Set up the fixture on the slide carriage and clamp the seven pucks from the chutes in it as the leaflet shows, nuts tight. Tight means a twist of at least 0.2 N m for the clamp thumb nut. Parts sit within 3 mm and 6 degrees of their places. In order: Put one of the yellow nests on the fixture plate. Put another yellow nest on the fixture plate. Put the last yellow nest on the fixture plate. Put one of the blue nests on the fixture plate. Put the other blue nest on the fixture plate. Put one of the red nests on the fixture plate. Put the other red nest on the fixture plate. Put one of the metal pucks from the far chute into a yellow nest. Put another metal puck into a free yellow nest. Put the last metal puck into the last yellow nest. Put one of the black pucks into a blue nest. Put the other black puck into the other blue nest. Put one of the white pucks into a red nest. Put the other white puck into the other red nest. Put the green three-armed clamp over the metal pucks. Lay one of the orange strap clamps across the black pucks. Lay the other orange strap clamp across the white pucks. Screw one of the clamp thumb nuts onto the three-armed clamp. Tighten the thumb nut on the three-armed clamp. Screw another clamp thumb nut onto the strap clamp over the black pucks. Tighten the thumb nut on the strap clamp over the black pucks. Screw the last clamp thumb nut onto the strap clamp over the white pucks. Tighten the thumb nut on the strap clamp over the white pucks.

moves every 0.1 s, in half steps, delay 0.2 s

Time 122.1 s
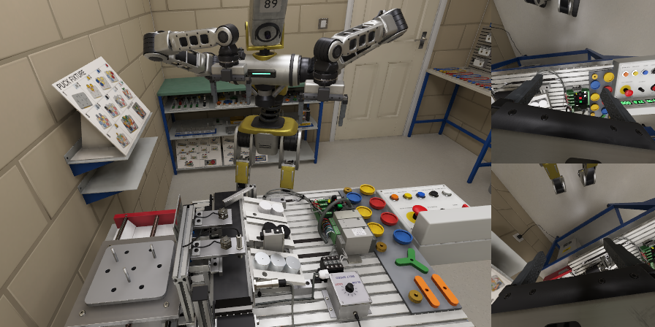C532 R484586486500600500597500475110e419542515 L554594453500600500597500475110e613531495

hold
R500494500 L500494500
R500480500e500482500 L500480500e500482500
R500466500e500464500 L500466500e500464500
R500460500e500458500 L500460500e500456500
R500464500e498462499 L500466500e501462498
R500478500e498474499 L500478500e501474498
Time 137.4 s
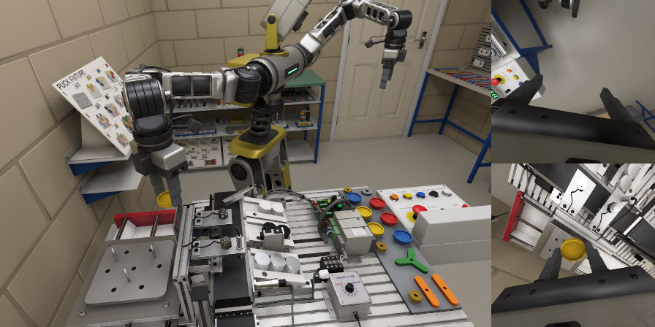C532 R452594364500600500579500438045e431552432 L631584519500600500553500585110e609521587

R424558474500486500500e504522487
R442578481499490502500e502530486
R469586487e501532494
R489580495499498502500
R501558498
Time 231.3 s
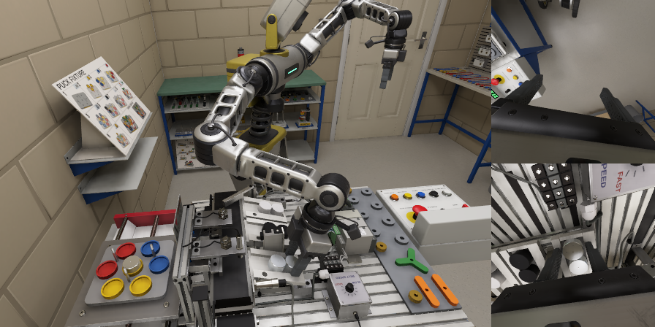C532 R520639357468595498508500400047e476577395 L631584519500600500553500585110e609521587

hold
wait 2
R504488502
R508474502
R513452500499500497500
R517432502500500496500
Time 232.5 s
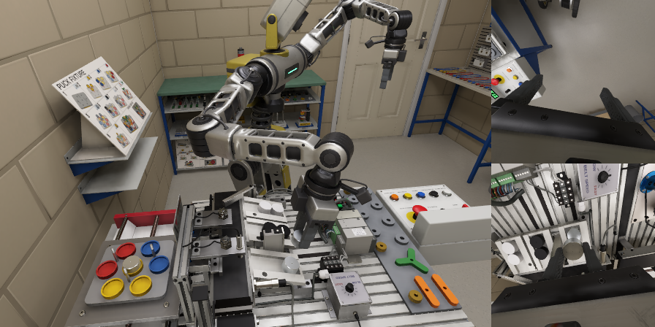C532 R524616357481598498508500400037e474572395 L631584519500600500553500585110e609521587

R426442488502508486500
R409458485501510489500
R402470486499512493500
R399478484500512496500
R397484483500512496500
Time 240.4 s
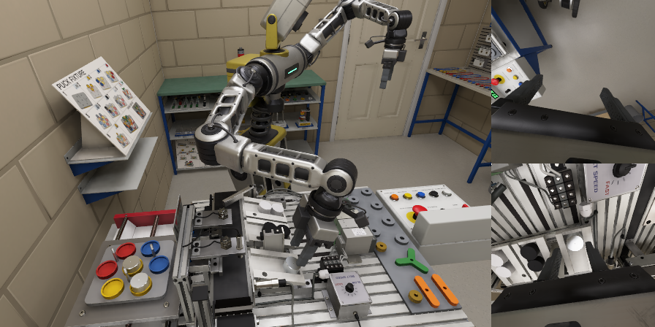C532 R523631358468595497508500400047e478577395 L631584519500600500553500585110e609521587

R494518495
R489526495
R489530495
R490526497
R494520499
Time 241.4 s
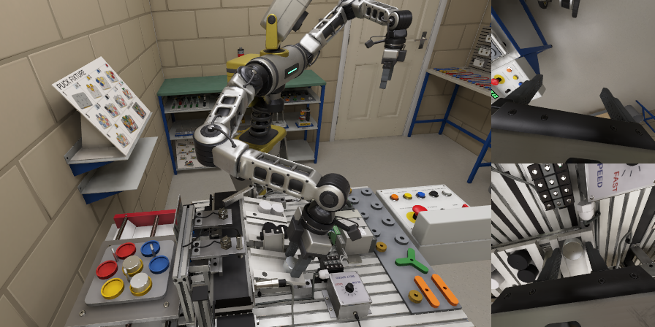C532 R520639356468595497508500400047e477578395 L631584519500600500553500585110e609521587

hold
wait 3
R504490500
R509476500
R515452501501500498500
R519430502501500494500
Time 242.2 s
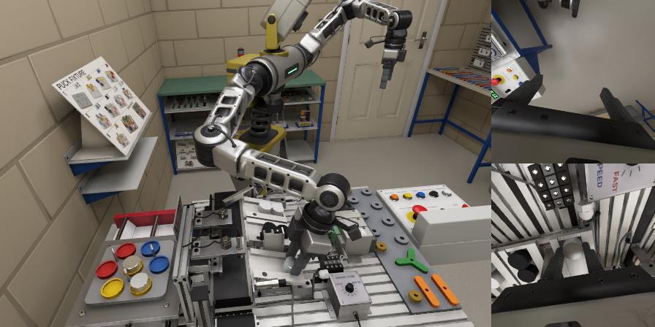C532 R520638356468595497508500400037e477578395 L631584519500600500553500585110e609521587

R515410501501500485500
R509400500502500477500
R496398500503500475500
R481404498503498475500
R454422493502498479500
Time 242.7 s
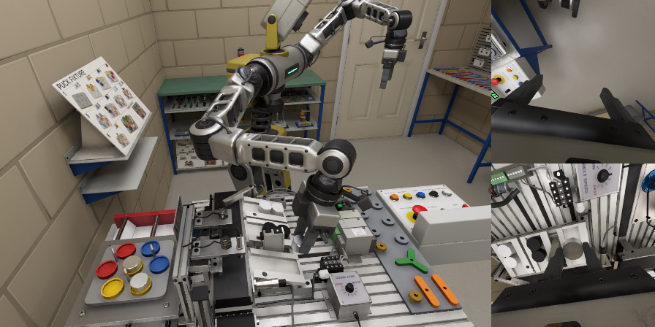C532 R524618356479598498508500400037e475573395 L631584519500600500553500585110e609521587

R427440491501496485500
R408456489501496489500
R401468488502496492500
R400476487503496495500e444466537
R399480489502494496500e450474538
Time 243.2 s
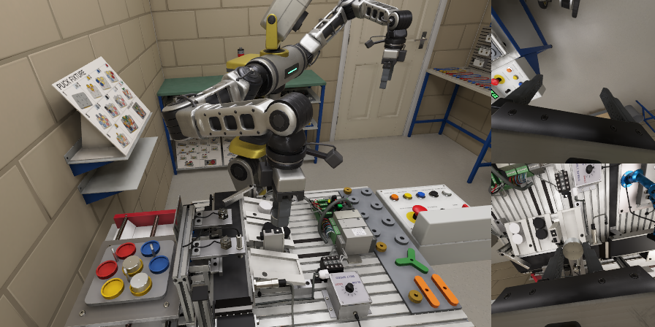C532 R509599355496600499511500401037e459562401 L631584519500600500553500585110e609521587

R396486490
R394492489500496500500
R396496490500494500500
R396498490500494500500
R394502489
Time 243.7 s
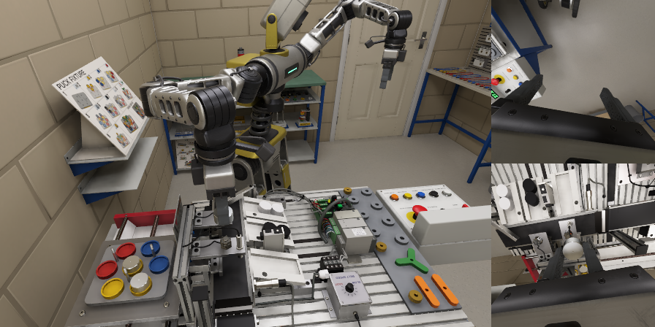C532 R481594351500600500515500401037e445554412 L631584519500600500553500585110e609521587

R394508489499496502500
R397514488499494502500
R398518486500494500500e495508506
R399524484500496500500e502514496
R401530483499496502500
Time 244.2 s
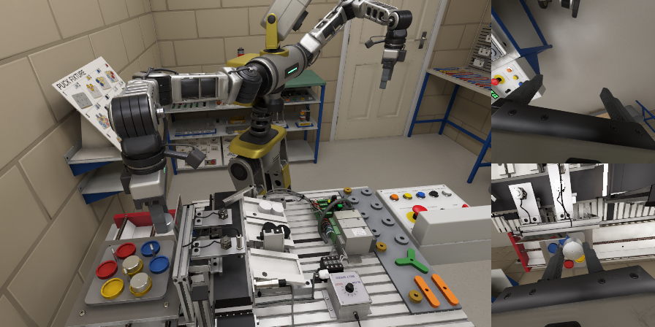C532 R452596348500600500520500402037e440551419 L631584519500600500553500585110e609521587

R409542482499494502500
R417554484
R438574486499498502500
R462590491499498502500
R485590495
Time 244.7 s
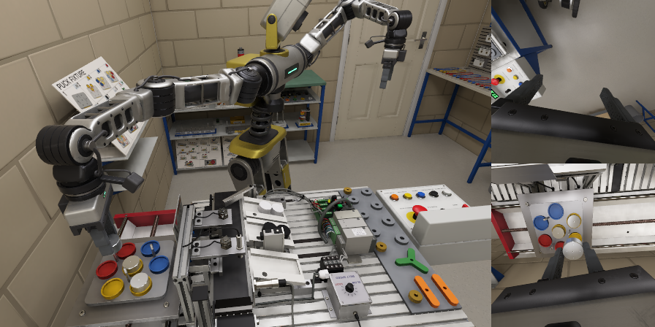C532 R426606344501600500524500403037e443556414 L631584519500600500553500585110e609521587

R496578498
R501556498
R500534500
R500516500
hold
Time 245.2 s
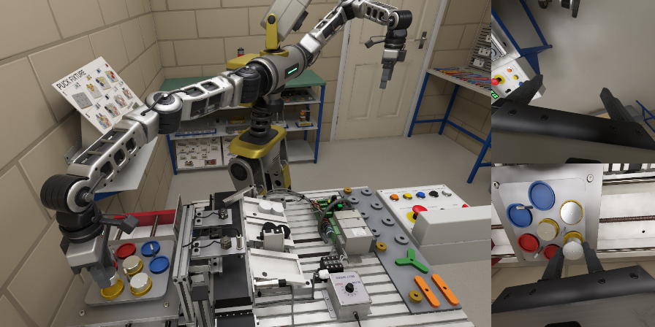C532 R421627343500600500525500403037e447563410 L631584519500600500553500585110e609521587

hold
hold
hold
R500506500
R500512500
R498516499
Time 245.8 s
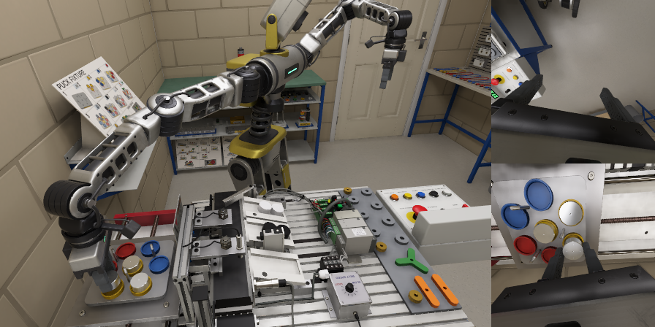C532 R421629343500600500525500403037e447564409 L631584519500600500553500585110e609521587

R498514499
R500512500
R500512500
hold
hold
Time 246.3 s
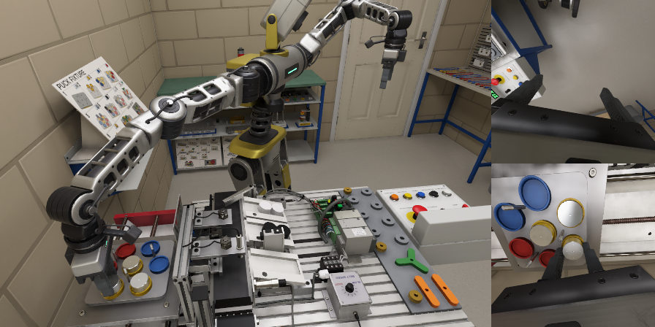C532 R421633343500600500525500403037e449566408 L631584519500600500553500585110e609521587

hold
R500502500500500500510
R500502500500500500507
hold
hold
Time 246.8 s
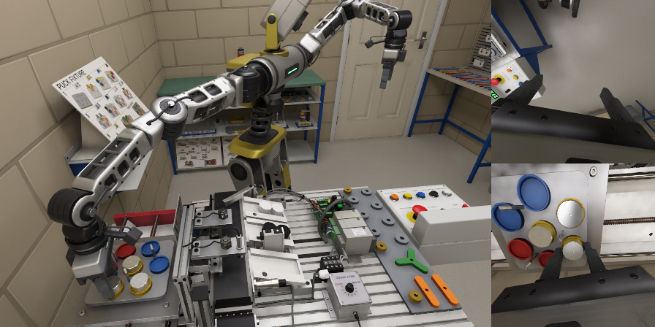C532 R421634343500600500525500403045e449566408 L631584519500600500553500585110e609521587

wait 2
R500488500
R500472500
R500448500
R502424501
R505406503
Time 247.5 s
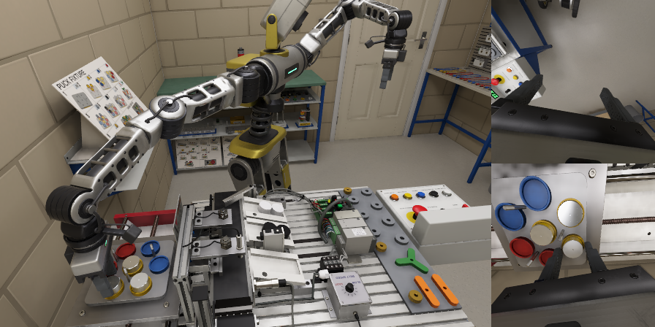C532 R421631343500600500525500403044e448565409 L631584519500600500553500585110e609521587

R513400506500500500503e483470516
R535410515
R558426523500504500500
R578442531
R591456537501504498500
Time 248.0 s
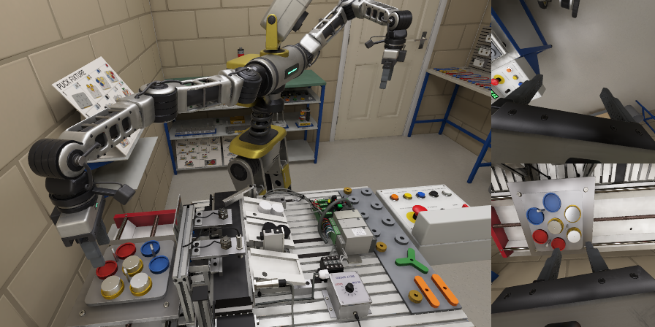C532 R423610344500600500525500403047e443556414 L631585519500600500553500585110e609521587

R598466541501506498500
R600472542501506498500e483492525
R603482541501504498500e489502513
R603490541503504499500
R604500542503506499500
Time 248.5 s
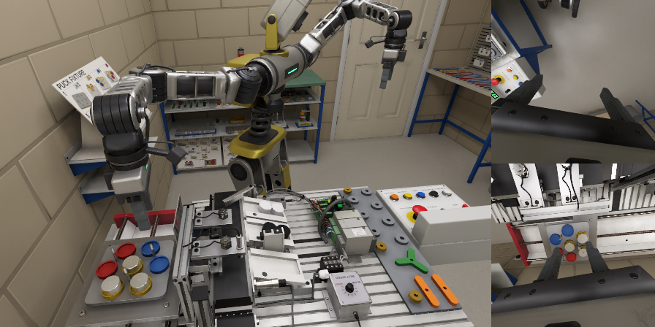C532 R448595354499600499520499402047e436550425 L631584519500600500553500585110e609521587

R603508543501506498500
R602516542501504498500
R603520541502504501500
R601526540501506503500
R598532541501506503500e524518465
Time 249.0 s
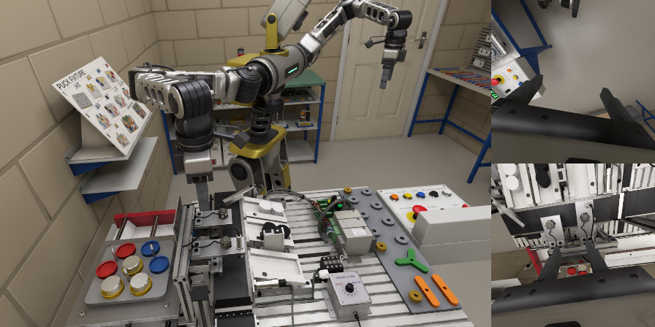C532 R476595365499600499516499401047e436550424 L631584519500600500553500585110e610521587

R596534540501504503500
R595536537500504504500
R593540538500504504500
R587546536499504506500
R574562531498504514500
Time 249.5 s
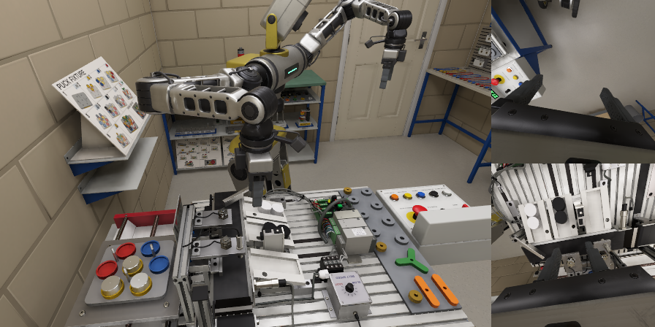C532 R503604376495600500511500401047e444554413 L631584519500600500553500585110e609521587

R558578526498504521500
R536584517499502526500
R514580507499500526500
R503560504498500519500
R499538502498500513500
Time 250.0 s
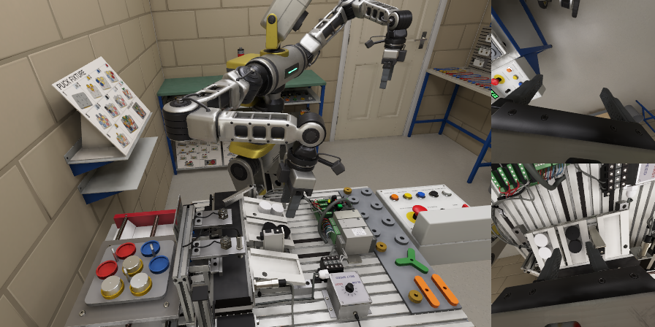C532 R521622384479598499508500400047e462565400 L631584519500600500553500585110e609521587

R498518499499500506500
hold
hold
hold
hold
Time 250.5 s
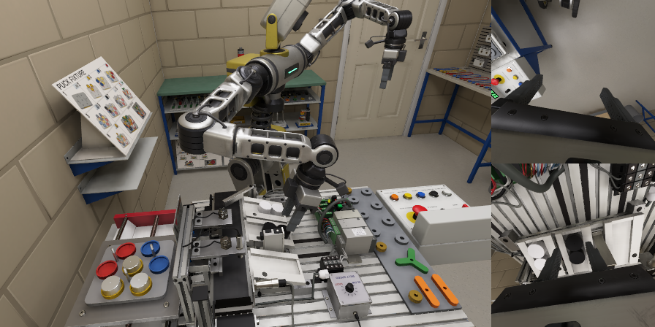C532 R521631384468595498508500400047e468571397 L631584519500600500553500585110e609521587

R496508498
R495518497
R490526497
R490530497
R490528497
R492520498
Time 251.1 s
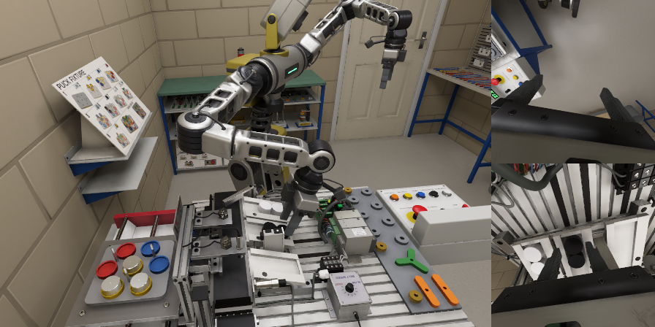C532 R520635383468595498508500400047e467571398 L631584519500600500553500585110e609521587

R496510500
hold
hold
R500500500500500500481
hold
hold
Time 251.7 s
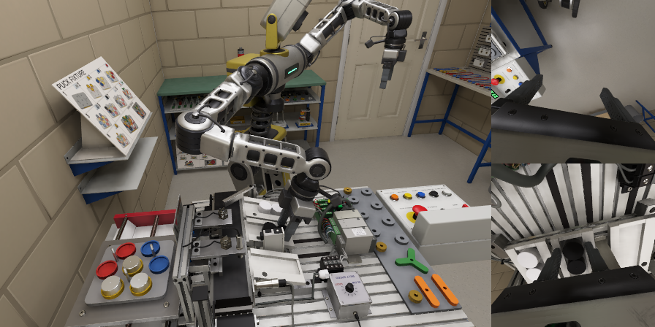C532 R518639383468595498508500400047e466571398 L631584519500600500553500585110e609521587

hold
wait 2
R504488500
R509474500
R515452501499500497500
R519432502499502493500
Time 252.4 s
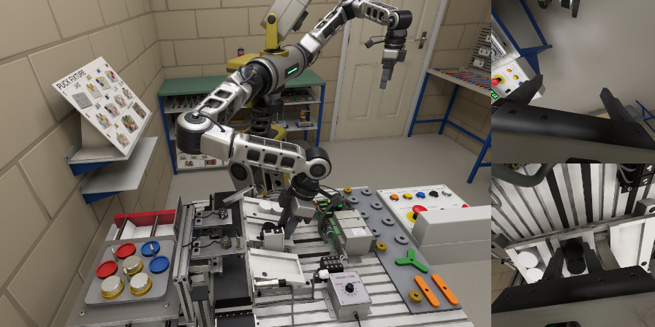C532 R518638383468595498508500400036e467571398 L631584519500600500553500585110e609521587

R513412502502506481500
R503404499503512470500
R484412492500530469500
R468430489499548475500
R456452485498558486500e449470536
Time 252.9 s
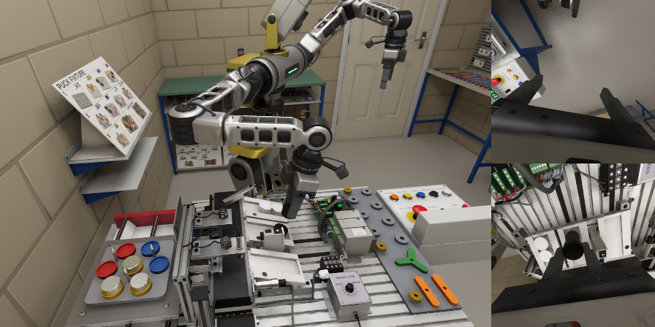C532 R522619383481598499503500400036e461565400 L631585519500600500553500585110e609521587

R452472484498562495500
R451480483499564497500
R448482484501564498500
R448482484498564499500
R450482485498564499500
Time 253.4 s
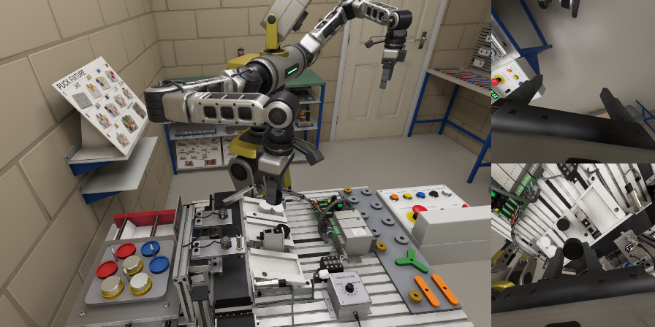C532 R510606379495600503452500413036e448556409 L631584519500600500553500585110e609521587

R450482485498564499500
R449480482498564499500
R449480482497564501500e477490529
R451482483497564501500
R449484482497564501500
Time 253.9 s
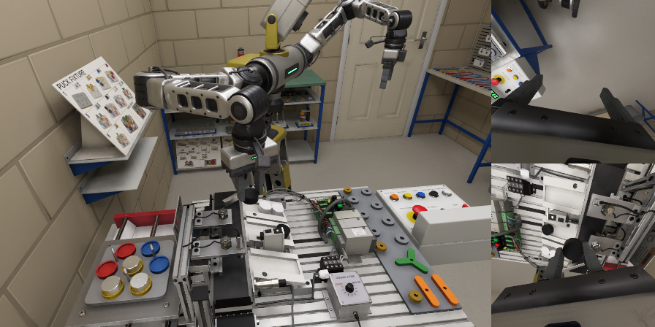C532 R496601375499600503410500457036e441550418 L631584519500600500553500585110e609521587

R448486484497564501500
R448488484498564499500
R448490484498564499500
R446492483497564501500e489496519
R447494481499564502500e494494513
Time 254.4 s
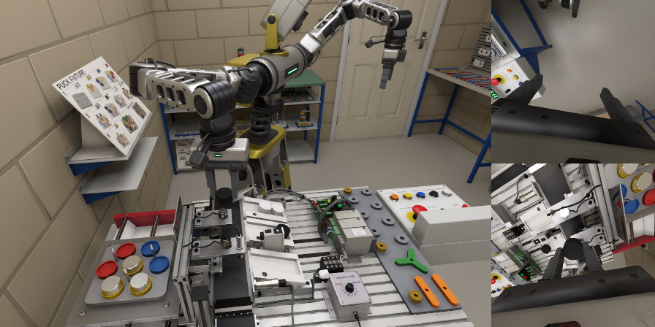C532 R482597370500600501401500517036e436547425 L631584519500600500553500585110e609521587

R447496481499564502500e496488513
R446498483499564502500e496488513
R448500484499562502500e495496511
R448502484500562500500
R445504485500564500500
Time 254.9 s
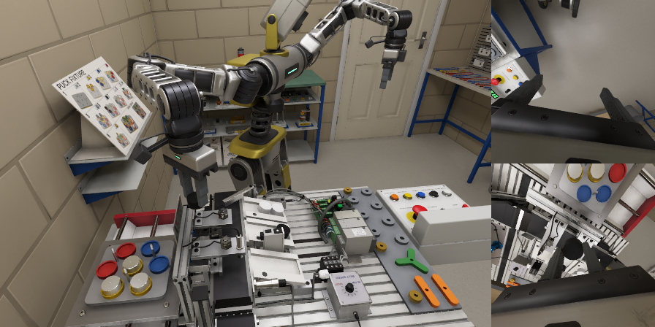C532 R467595365500600500430500571036e434544429 L631584519500600500553500585110e609521587

R443504484500564500500
R446506483499564502500
R446514483499564502500
R450540485500560500500
R456566485500552500500e499518493
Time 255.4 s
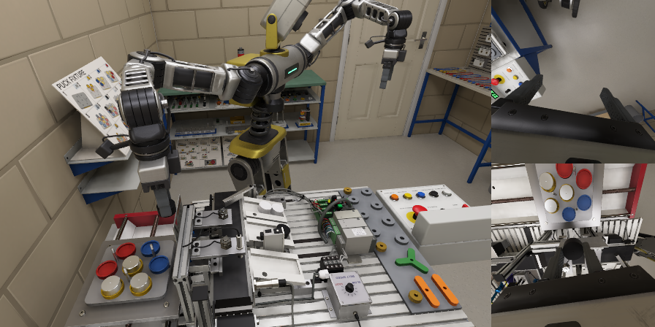C532 R452596361500600500483500599036e434542430 L631584519500600500553500585110e609521587

R471588491499534502500e496530489
R487598496499516502500
R496594498
R500580500
R500556500
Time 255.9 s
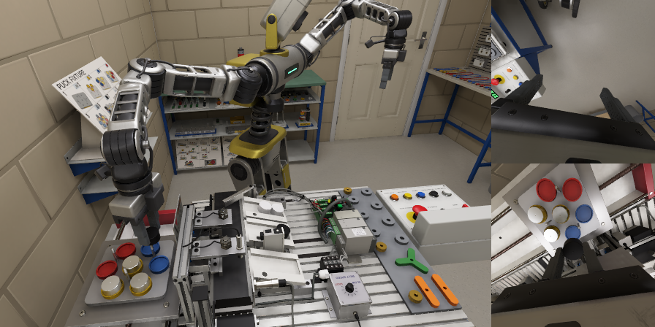C532 R443616358500600500523500597036e434547428 L631584519500600500553500585110e609521587

R500534500
R500516500
hold
hold
hold
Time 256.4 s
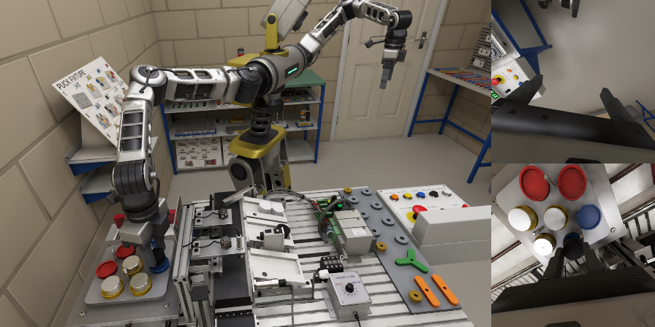C532 R442630358499600500523500597036e435551425 L631584519500600500553500585110e609521587

hold
R502506501
R502514501
R503516499
R500516500
R500514500
